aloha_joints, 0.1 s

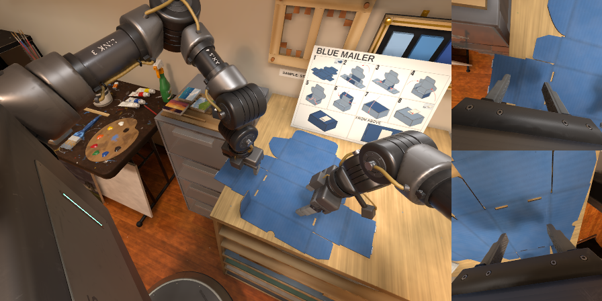R joints 91 14 -109 80 -54 19 51, 553 -42 28, -12 35 -93, -94 -33 0, 80. L joints 102 15 -122 113 -65 -14 25, 500 155 30, 24 8 -97, 33 -94 0, 66. Torso joints 763. Base. Camera 205 -134 584, 39 52 -76, 77 -63 -3
[1.773, 0.258, -2.127, 1.979, -1.140, -0.246, 0.441, 0.60, 1.592, 0.241, -1.908, 1.402, -0.949, 0.324, 0.894, 0.73, 0.763, 0.000, 0.000, 0.000]

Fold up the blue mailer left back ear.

[1.778, 0.369, -2.147, 1.931, -1.107, -0.236, 0.280, 0.60, 1.591, 0.241, -1.908, 1.400, -0.949, 0.325, 0.893, 0.73, 0.763, 0.000, 0.000, 0.000]
